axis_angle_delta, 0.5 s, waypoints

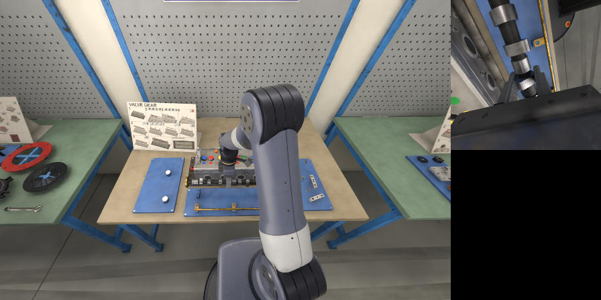R 410 139 118, -25 0 -97, -97 -2 25, 30. Base. Head 0 48. Camera 21 155 778, 67 0 -74, 0 -100 0

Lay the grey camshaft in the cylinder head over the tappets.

position: 3.9 0.1 9.1; gripper: 0.0
head: -0.1 -0.1
